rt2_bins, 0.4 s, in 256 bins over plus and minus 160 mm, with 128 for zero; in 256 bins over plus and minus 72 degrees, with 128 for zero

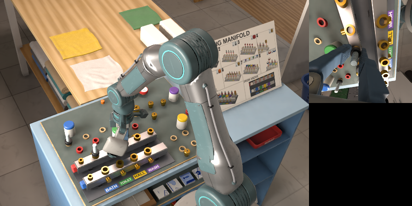R 460 84 80, 0 0 -100, -87 50 0, 25. Base. Camera -330 502 1172, 59 -40 -70, -52 -85 5

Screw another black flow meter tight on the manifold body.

0 135 132 128 127 128 43 203 128 128 128
